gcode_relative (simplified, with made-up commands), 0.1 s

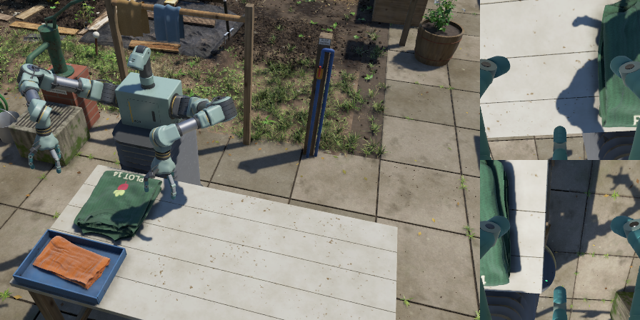R 518 -252 218, 21 0 -98, -41 -91 -9, 120, tips 0 -68 147, 59 34 147, -59 34 146. L 515 276 219, 21 0 -98, 42 -90 9, 119, tips 0 68 147, 58 -34 146, -58 -34 147. Base. Camera 1623 906 1523, -71 -20 -68, -27 96 1

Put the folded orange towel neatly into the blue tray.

T1 G91 G1 X0.8 Y-0.4 Z0.0 A0.0 B0.0 C0.0 S120.4
T2 G91 G1 X2.0 Y-0.1 Z-0.3
